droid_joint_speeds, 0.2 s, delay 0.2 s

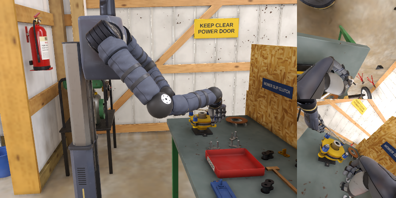R joints 39 19 -54 79 69 -48 -38, 546 25 125, 7 20 -98, 33 92 21, 18, tips 15 30 125, 21 63 125, 4 63 126, -12 64 122, -27 66 109. L joints 36 47 -87 111 7 -101 -47, 399 342 109, 51 85 -14, 5 13 99, 0, tips 16 -40 123, 20 -51 124, 4 -55 126, -13 -53 122, -28 -69 109. Torso joints 927. Base. Camera 278 -1216 553, -4 97 -24, 100 4 -3

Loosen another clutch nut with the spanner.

[0.00, 0.00, 0.00, 0.01, 0.00, 0.00, 0.00, 0.82, 0.000, 0.000, 0.000, 0.000, 0.000, 0.000, 0.000, 0.000, 0.000, 0.000, 0.000, 0.000, 0.000, 0.000, 0.000, -0.01, 0.07, -0.04, 0.04, -0.07, 0.08, -0.02, 1.00, 0.000, 0.000, 0.000, 0.000, 0.000, 0.000, 0.000, 0.000, 0.000, 0.000, 0.000, 0.000, 0.000, 0.000, 0.000, 0.000, 0.000, 0.000, 0.00]
